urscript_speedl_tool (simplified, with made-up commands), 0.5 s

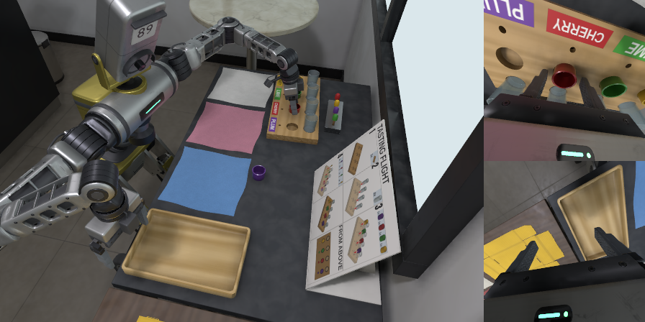R -248 683 391, 0 100 0, 43 0 90, 110. L 221 838 1081, 25 97 -4, 14 0 99, 62. Base. Camera 1665, 1 73 68, 100 -1 0

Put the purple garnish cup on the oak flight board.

right: speedl(in_tool([0.000, 0.000, 0.000, 0.00, 0.00, 0.00]), a=5)
right: rq_move(0)
left: speedl(in_tool([-0.006, -0.001, -0.042, 0.00, 0.00, 0.00]), a=5)
left: rq_move(111)
set_base([0.000, 0.000, 0.000])
